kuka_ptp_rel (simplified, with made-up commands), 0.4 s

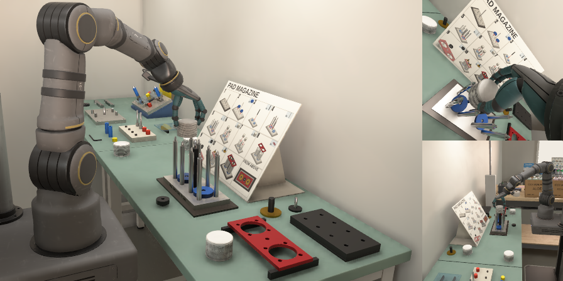R joints -48 1 -8 109 -33 45 58, 429 233 1047, 0 0 -100, 100 0 0, 51, tips 12 6 104, 20 69 106, 6 70 105. Torso joints 526. Base. Camera -48 -817 1340, 45 85 -29, 89 -46 3

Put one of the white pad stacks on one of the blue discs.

PTP_REL {A1 0.28, A2 0.77, A3 -0.14, A4 2.23, A5 -1.22, A6 -3.27, A7 2.13}
GRIP(36.6)
